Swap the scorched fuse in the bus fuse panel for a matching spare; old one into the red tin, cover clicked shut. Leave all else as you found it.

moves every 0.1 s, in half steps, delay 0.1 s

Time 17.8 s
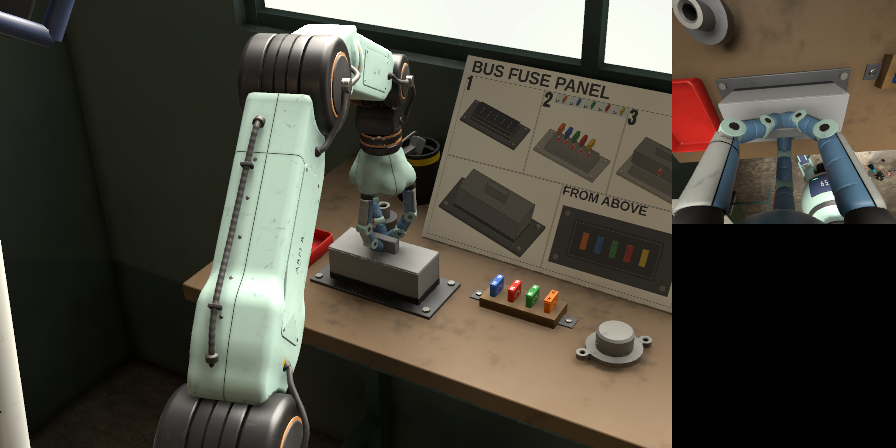C530 R509695570500600499538500408007t500490645i506500645m484510646e487600493

R500474500
R500460500t500514492i479495487m523484485
R500452497t500511494i483498491m518486488
R495446483i483499491m519486488
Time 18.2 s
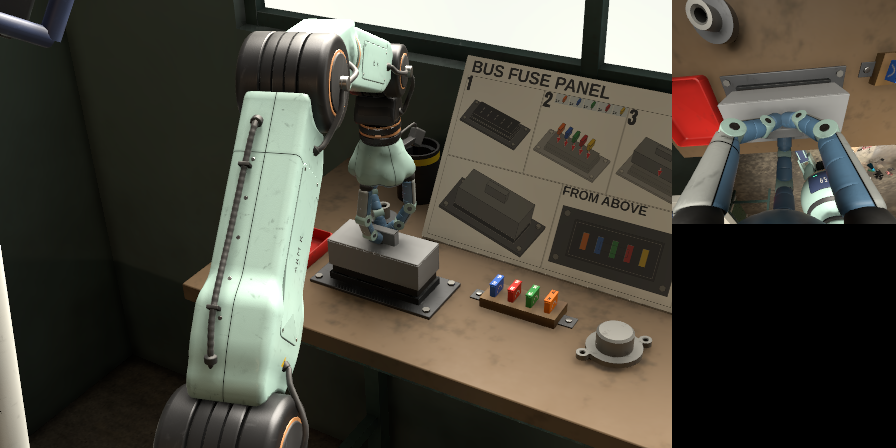C530 R509690570500600500539500408007t500490645i506500645m484510646e487599492

R487448463499500501500t500513493i481497489m522484485
R474466436494500503500t500515492i478496487m525483483
R468494417493500504500t500517490i476495484m527481480
R468522417
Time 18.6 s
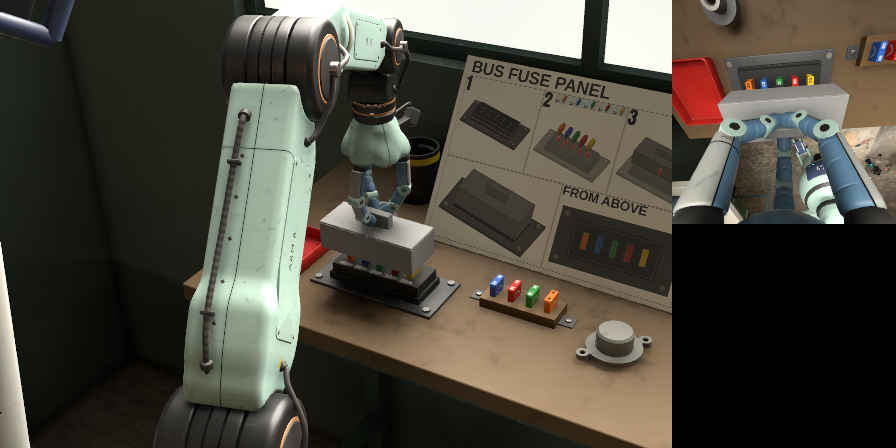C530 R507680564499600499539499408007t500490645i506500645m484510646e484591484

R473542429494500503500m526482482
R485558459
R496564487
R500554500
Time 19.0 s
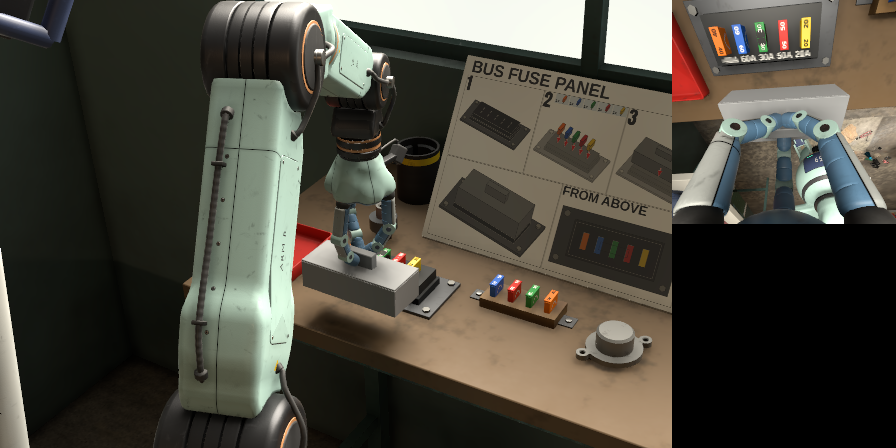C530 R501686548497600495539497408007t500491645i506500645m484510646e482586477

R500540500t499516490i476496485m526481481
R500526500
R500518500
R500510500
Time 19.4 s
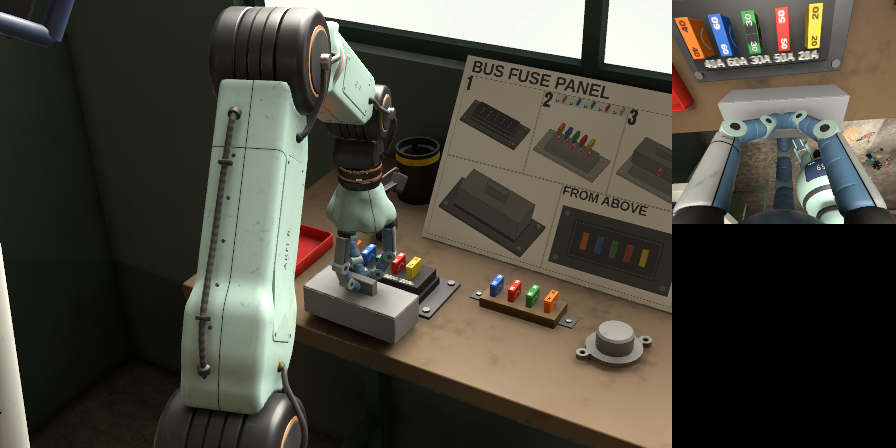C530 R501697547497600495539496408007t500491645i506501645m484510646e483589481

Rt499516490i477497485
hold
hold
Rt500508496i489497494m514489492
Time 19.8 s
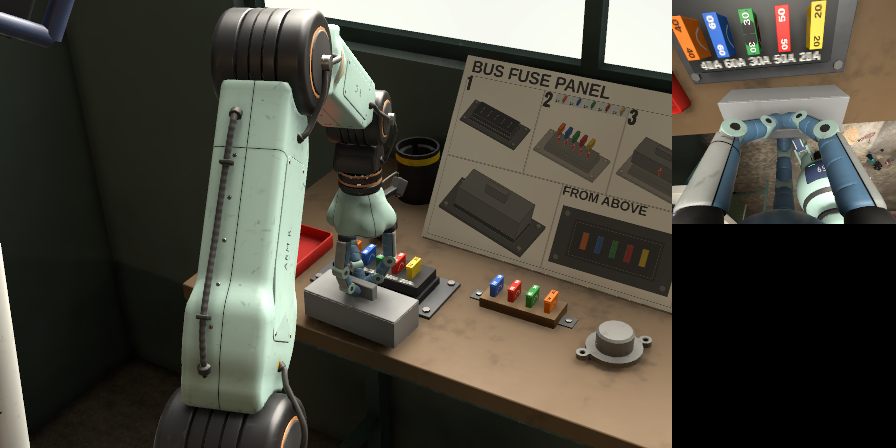C530 R501699547497600495539496408007t500491644i506501645m483510646e483589481

Rt500499500i500499500m501500500
Rt500498500i502501500m498501500
Rt500496500i503502500m497502500
Rt500490500i513509500m492504499
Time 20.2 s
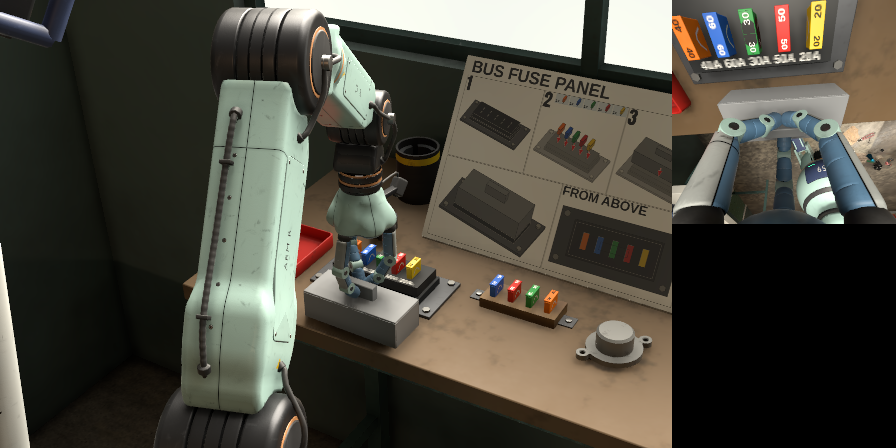C530 R501699547497600495539496408011t500489645i508501646m482511647e483589481

Rt500489501i514511501m491505499
Rt500491501i511509501m495502500
Rt500495501m501499500
R500494500m504497500
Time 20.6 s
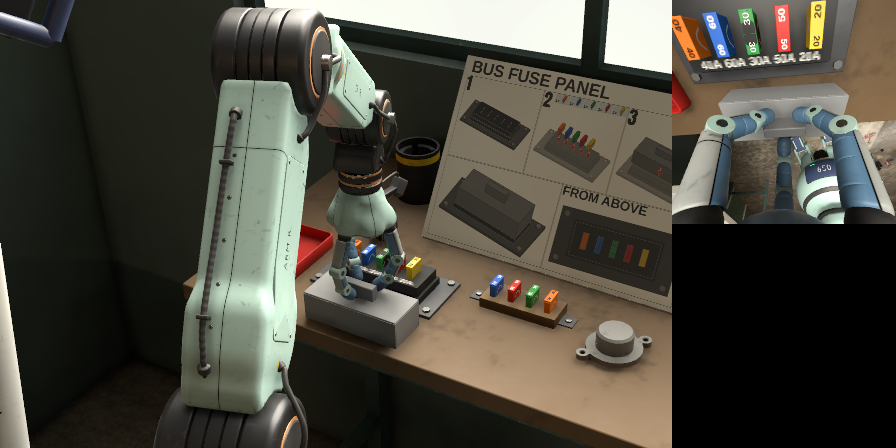C530 R501699547497600495539496408034t500478646i520510646m474515646e483589481

R500482500m504498500
R500468503t500499500
R503452506
R508454523503498500500t500487500i510507500m490506500
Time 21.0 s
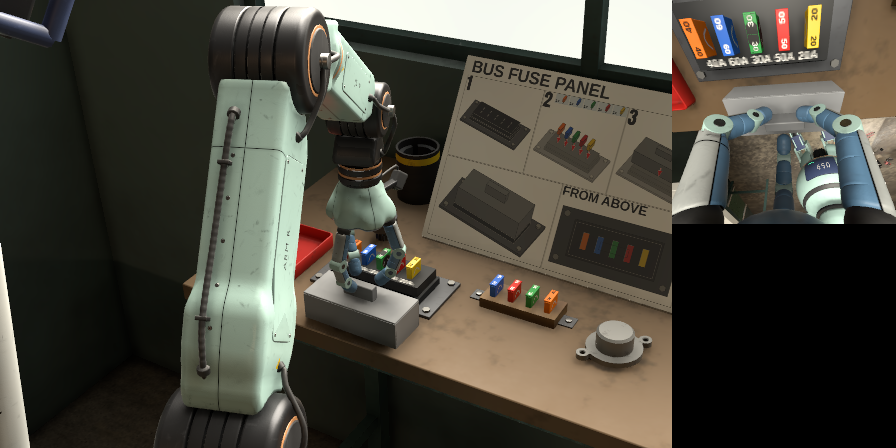C530 R501695548497600495539496408034t500476646i522512647m478513646e483588480

R513472548504492499500t500486500i511507500m489507500
R517490564504490496500i510506500
R519500563504492496500t500496500
R515502547504494499500m498501500
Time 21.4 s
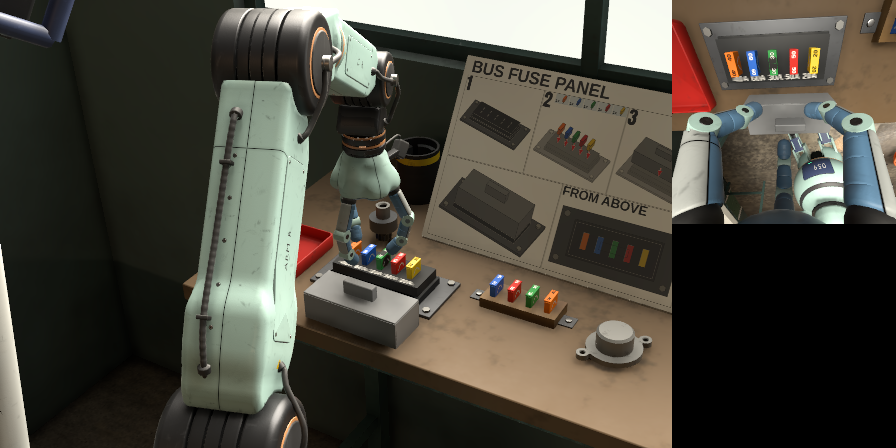C530 R503688557499600497543498410057t500463646i531518647m469519647e483590482

R511502531504494499500
R507502519
hold
hold
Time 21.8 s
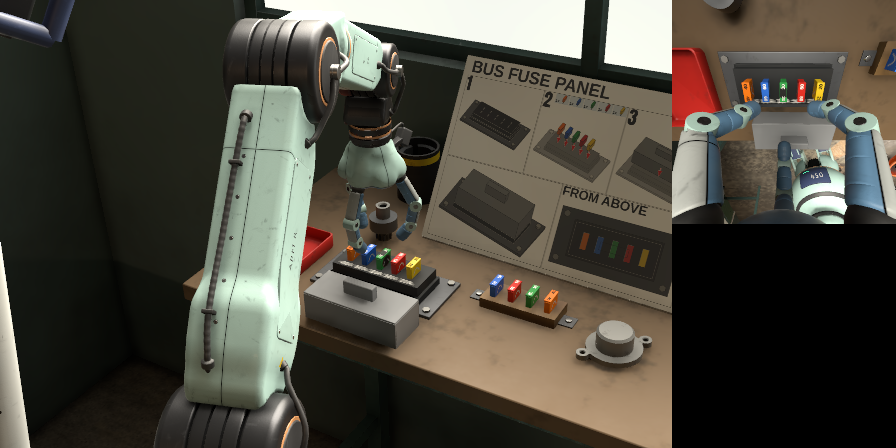C530 R506688564500600499546499411061t500462646i533519647m467519647e485594487

R500500500
hold
R503504506
R510512513
R515522521
